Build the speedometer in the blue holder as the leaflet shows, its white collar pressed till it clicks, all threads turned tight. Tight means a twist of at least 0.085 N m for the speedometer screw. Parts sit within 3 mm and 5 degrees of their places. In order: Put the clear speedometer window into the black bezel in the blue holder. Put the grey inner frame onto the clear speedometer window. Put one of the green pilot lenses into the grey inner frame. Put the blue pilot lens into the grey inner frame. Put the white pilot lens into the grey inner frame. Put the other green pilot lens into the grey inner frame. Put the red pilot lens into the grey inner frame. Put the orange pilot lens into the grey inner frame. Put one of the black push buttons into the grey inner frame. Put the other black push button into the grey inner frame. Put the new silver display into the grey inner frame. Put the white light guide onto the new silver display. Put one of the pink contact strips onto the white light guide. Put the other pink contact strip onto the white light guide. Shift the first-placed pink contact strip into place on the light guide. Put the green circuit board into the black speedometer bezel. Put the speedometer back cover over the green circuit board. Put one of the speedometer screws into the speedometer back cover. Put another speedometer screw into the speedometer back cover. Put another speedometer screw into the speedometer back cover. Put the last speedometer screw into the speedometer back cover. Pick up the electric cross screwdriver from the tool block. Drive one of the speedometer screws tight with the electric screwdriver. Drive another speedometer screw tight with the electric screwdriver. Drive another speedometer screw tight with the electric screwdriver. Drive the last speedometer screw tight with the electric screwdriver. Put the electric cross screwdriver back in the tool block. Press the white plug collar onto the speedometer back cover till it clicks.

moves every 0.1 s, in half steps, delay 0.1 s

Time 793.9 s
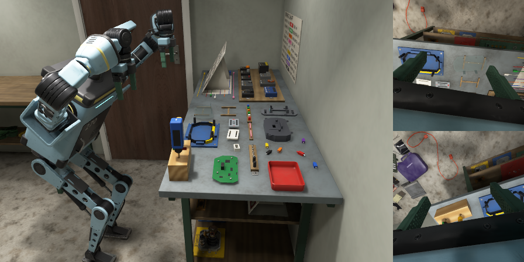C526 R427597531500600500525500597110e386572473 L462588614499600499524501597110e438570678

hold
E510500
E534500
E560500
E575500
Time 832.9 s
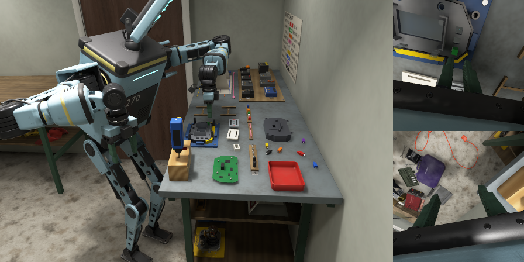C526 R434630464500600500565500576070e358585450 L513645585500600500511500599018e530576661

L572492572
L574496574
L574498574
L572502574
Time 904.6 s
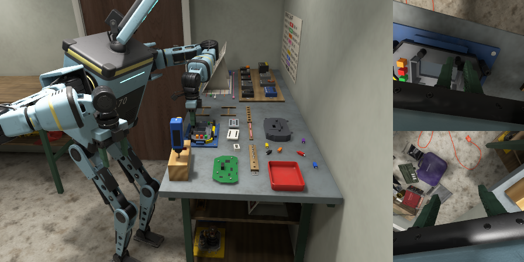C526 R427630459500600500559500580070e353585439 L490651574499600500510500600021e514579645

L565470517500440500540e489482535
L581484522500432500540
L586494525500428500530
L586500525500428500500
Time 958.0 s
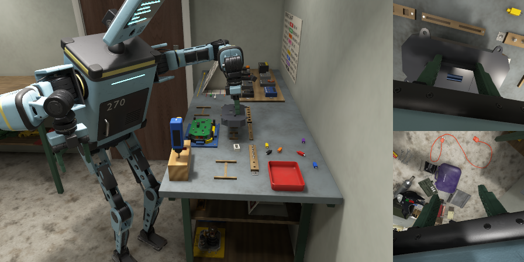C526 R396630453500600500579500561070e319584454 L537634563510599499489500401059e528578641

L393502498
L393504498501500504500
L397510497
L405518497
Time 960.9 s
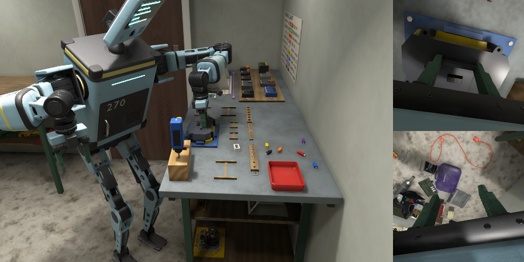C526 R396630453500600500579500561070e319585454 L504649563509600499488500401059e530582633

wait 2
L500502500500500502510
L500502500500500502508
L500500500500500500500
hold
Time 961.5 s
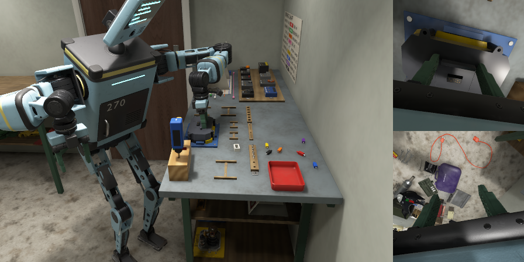C526 R396630453500600500579500561070e319585454 L504649563508600499488500401067e530582633

L500486500
L500462500500502500500
L505452495500516500500e497476505
L516460488502540502500e496474501
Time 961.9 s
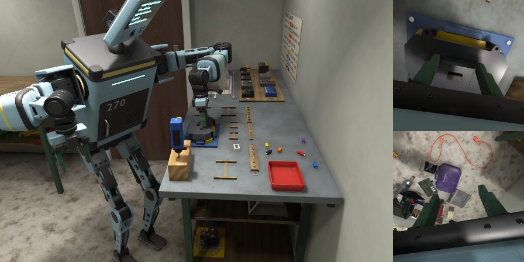C526 R396630453500600500579500561070e319585454 L504645563509600499487500401067e530581633

L527472480502558502460
L535482472500568502460
L541488469500572502462
L542492469502572502500
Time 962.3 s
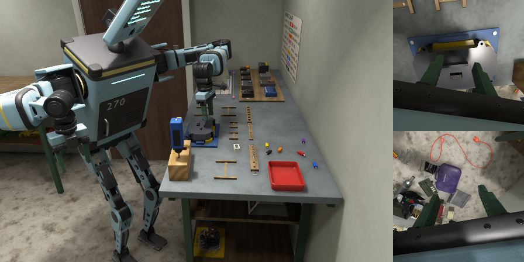C526 R396630453500600500579500561070e319584454 L509638559507600497451500413046e530577634

L542496469502572500500
L542498467502572500500e503496485
L542498469502572500500
L542498469502574500500
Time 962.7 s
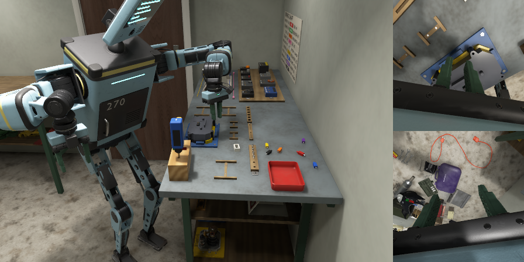C526 R396630453500600500579500561070e319584454 L518637552503600495413500451023e530578630

L542502469502574502500
L542500469502572500500
L543498471502572500500
L543498471502572500500
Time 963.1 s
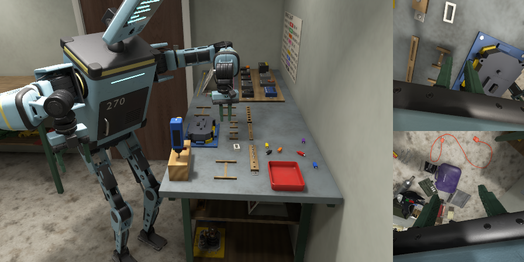C526 R396630453500600500579500561070e319583454 L528637545500600495400500503023e531578625

L542500469502572500500e501496467
L542500469500574498500
L543500469500574498500
L544500468502572498500
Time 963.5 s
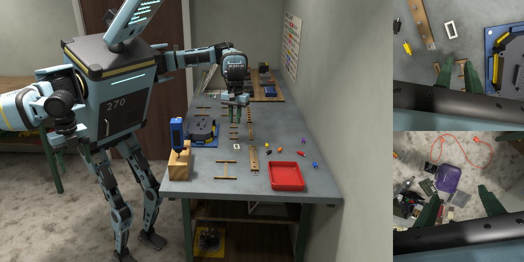C526 R396630453500600500579500561070e319584454 L537637538498600497416500554023e531579617

L545504470502572498500
L543506471502572498500
L543508471502572498500
L541510469500574498500
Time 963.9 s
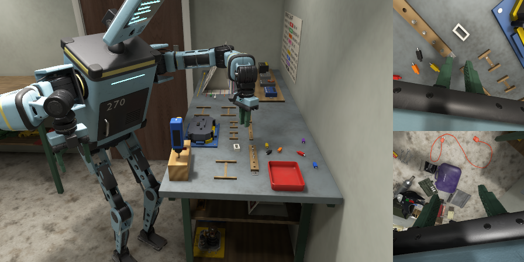C526 R396630453500600500579500561070e319584454 L546638532498600499456500590023e531580608

L535520474500568498500
L527534482500558498500
L516544490500540498500
L507546496500518498500
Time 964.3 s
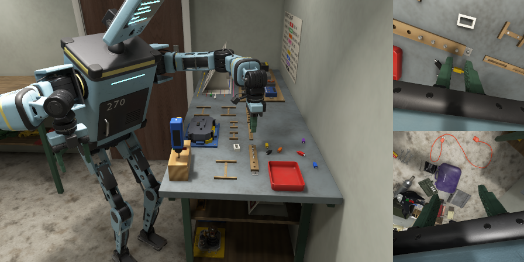C526 R396630453500600500579500561070e319584454 L554642526498600499504501600023e530584599

L500536498
L500518500500500500500
L500504500
hold
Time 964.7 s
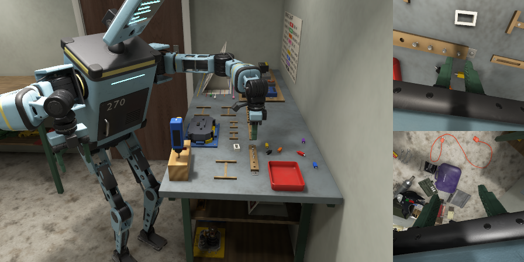C526 R396630453500600500579500561070e319584454 L555650526499600499512501599023e529587598

hold
L500520498e499502496
L498540498
L498548498500500498500
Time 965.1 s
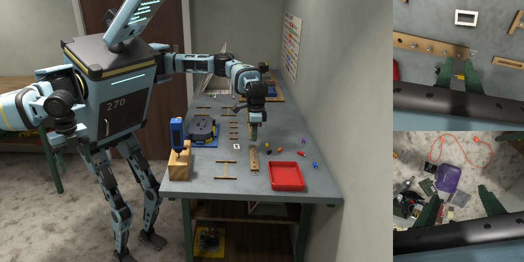C526 R396630453500600500579500561070e319584454 L555652526499600500512501599023e529587598

L500540498
L500522500
L500508500
hold
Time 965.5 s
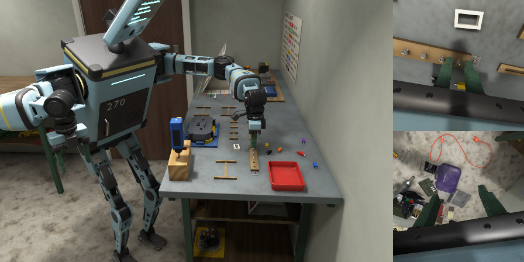C526 R396630453500600500579500561070e319584454 L554659526499600499512501599023e529591597

L500500500500500500478
hold
hold
hold
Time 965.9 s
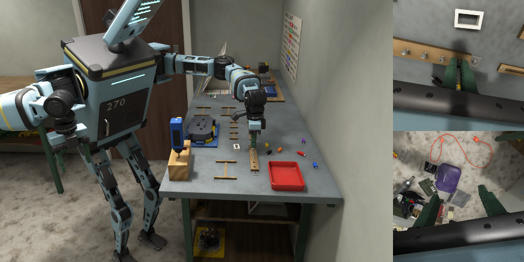C526 R396630453500600500579500561070e319584454 L554659526500600499512501599008e529591597

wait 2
L500476500
L500448500
L500422500
L498412502
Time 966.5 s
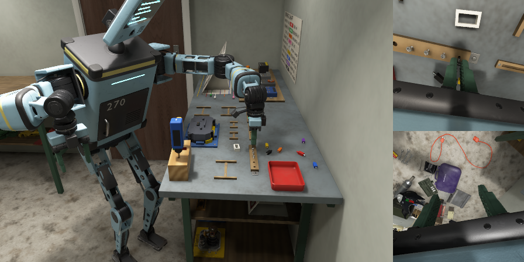C526 R396630453500600500579500561070e319584454 L555654525500600499512501599008e529588598

L492420510
L482438522
L467460546
L449476570
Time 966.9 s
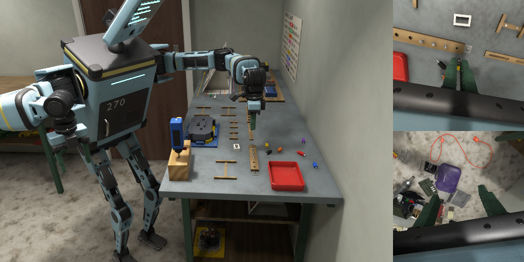C526 R396630453500600500579500561070e319584454 L553637528500600499512501599008e530581602

L439490582e507490591
L438494582e500488590
L438500582503500504500
L438500582
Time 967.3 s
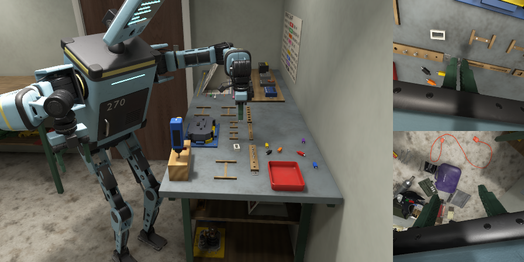C526 R396630453500600500579500561070e319584454 L541634544500600499512501599008e531578621

L438504582
L438504582
L438506583
L439512580
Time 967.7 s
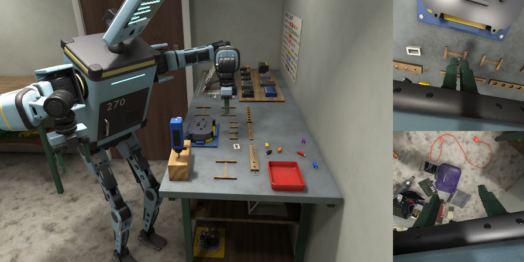C526 R396630453500600500579500561070e319584454 L527634562499600500512500599008e529580639

L450526566
L463538549
L481544524
L493540508500500502500e497506507
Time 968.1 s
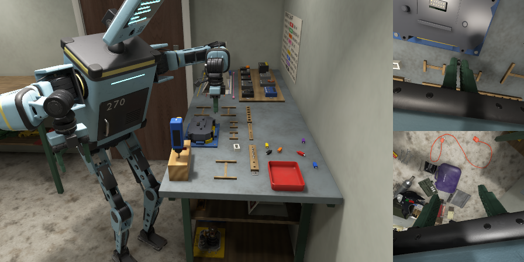C526 R396630453500600500579500561070e319584454 L516640577499600500512500599008e524584653

L498524500
L500508500
hold
hold
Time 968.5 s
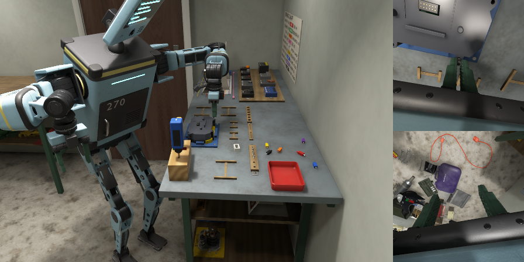C526 R396630453500600500579500561070e319584454 L516644577498600500512500599008e524584653

hold
L502502500
L504502499
L502506500
L500508500
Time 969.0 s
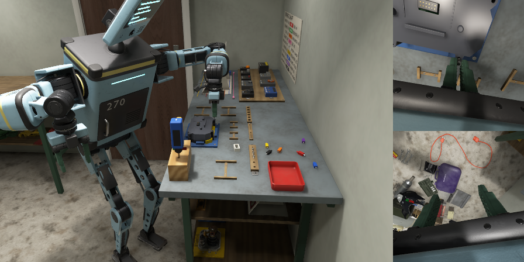C526 R396630453500600500579500561070e319584454 L516645577498600500512500599008e524584653

L500508500
L500508500
L500510500
L500510500
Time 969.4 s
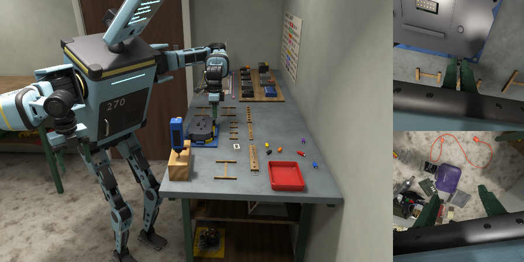C526 R396630453500600500579500561070e319584454 L516647577498600500512500599008e524585653

L500508500
L500508500
hold
hold
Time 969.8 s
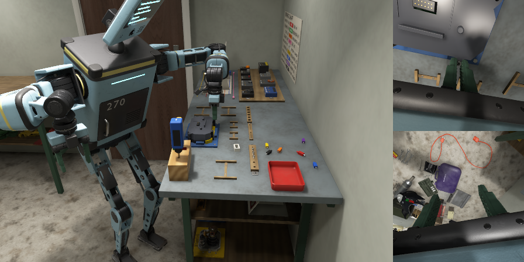C526 R396630453500600500579500561070e319584454 L516648577498600500512500599008e524585653

hold
L500500500500500500510
L500500500500500500509
hold
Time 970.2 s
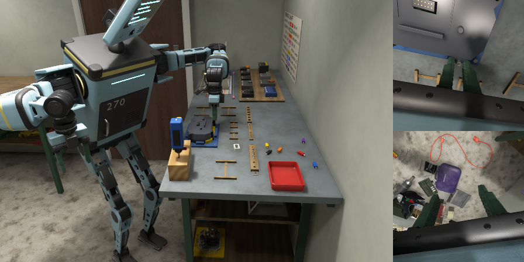C526 R396630453500600500579500561070e319584454 L516648577498600500512500599017e524585653

hold
L500488500
L500466500
L508452488
L522454467
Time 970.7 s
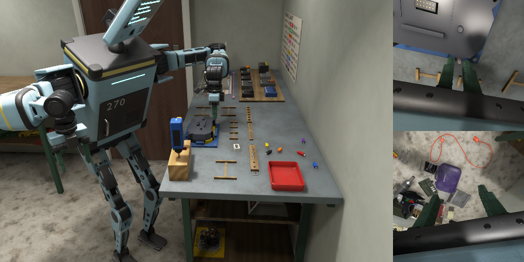C526 R396630453500600500579500561070e319584454 L516645577498600500512500599017e524585653

L539466441
L551480422e526478427
L555490411500500498505
L557494409
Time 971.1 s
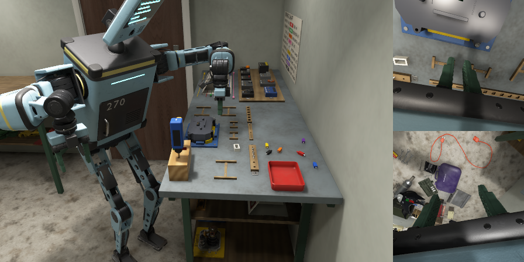C526 R396630453500600500579500561070e319584454 L525637563498600500512500599020e529580638

L557500410
L559500410
L558500408
L557502409
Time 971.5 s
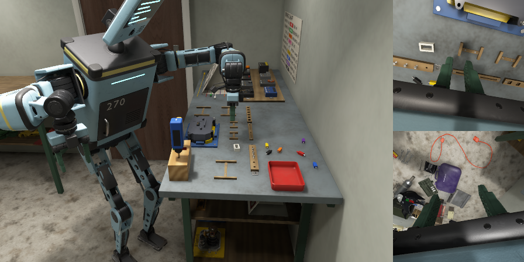C526 R396630453500600500579500561070e319584454 L536637546498600500512500599022e531580623

L557504410e492496404
L557510412
L551520422
L537538441500498498500
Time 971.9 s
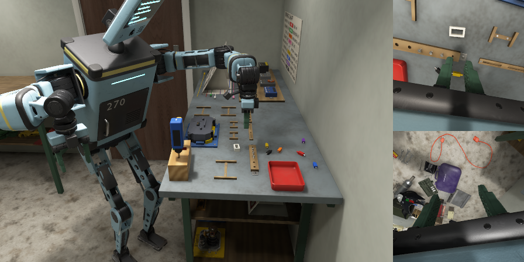C526 R396630453500600500579500561070e319584454 L548638526498600500512500599022e530580601

L524548466
L512550487
L504538499
L500520502
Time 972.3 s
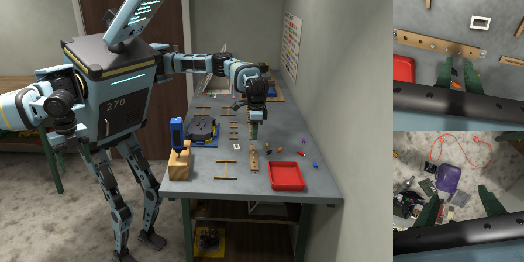C526 R396630453500600500579500561070e319584454 L554648518499600500511500599022e527586590

hold
L500500500
hold
L500512500
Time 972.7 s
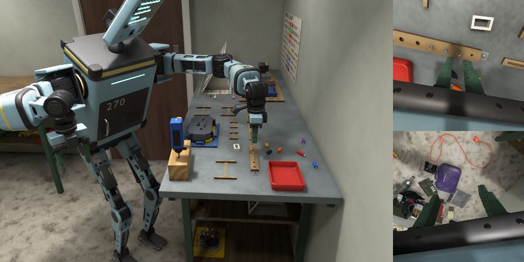C526 R396630453500600500579500561070e319584454 L554649518499600500511500599022e527586590

L500534500
L500548500
L502548500
L500534500
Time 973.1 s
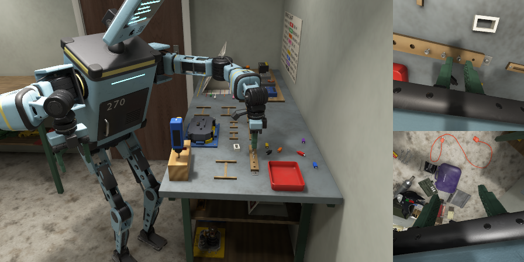C526 R396630453500600500579500561070e319584454 L554656518499600500511500599022e527589589

L500516500
hold
hold
L500500500500502500478
hold
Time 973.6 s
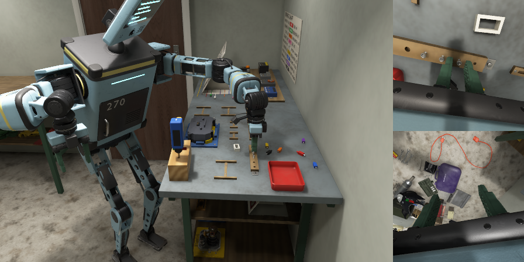C526 R396630453500600500579500561070e319584454 L554659518499600500511500599022e526592589

L500500500500500500500
hold
hold
hold
L500474500
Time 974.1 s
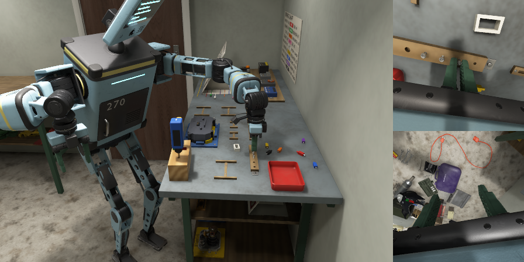C526 R396630453500600500579500561070e319584454 L554659518499600500512500599008e526592589

L500446500
L500416500
L495408503
L483416506
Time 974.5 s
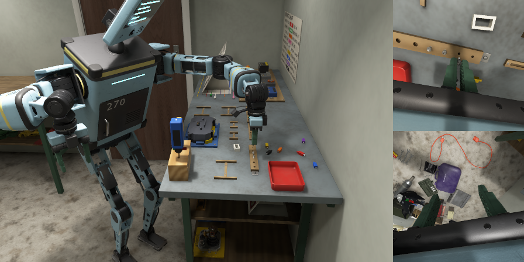C526 R396630453500600500579500561070e319584454 L554649518500600500512500599008e527587590

L464440514
L435462524
L411478533e512478557
L400490537e510484549
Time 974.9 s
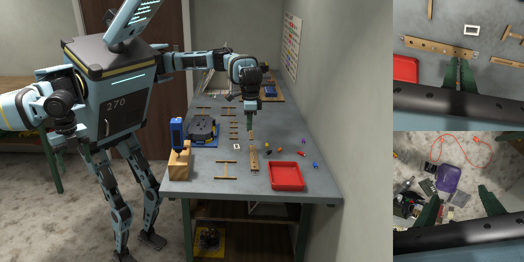C526 R396630453500600500579500561070e319584454 L543634522500600500512500599008e529578599

L398498538e507490545
L397502536
L399502535
L399502537500500500500
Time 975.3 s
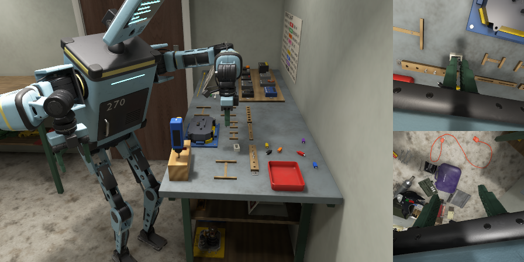C526 R396630453500600500579500561070e319584454 L524634529500600500512500599008e530577606

L398502538
L397504536e501494504
L401510535e499492496
L412522531500500502500
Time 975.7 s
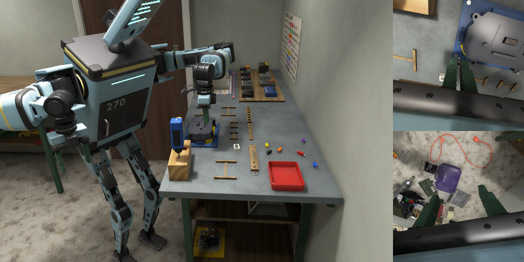C526 R396630453500600500579500561070e319584454 L502634537500600499512501599008e531576609

L429532523
L458546515
L484542503
L498526500
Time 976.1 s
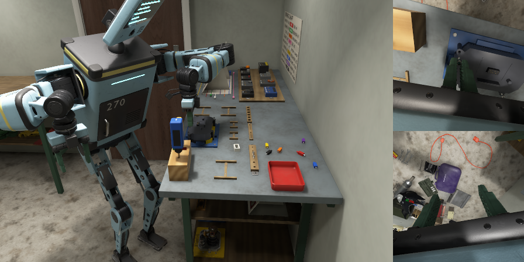C526 R396630453500600500579500561070e319584454 L487640542500600500512500599008e530578606

hold
hold
hold
hold
L502502500498500502500
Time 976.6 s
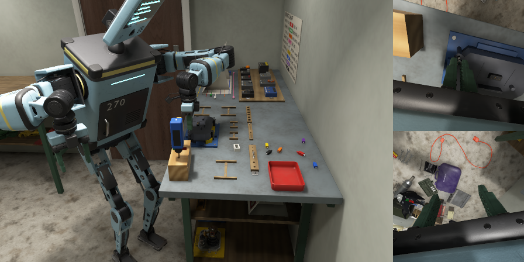C526 R396630453500600500579500561070e319584454 L487644542500600500512500599008e531580606

L500504500499500504500
L500508500
L500510500
L500512500
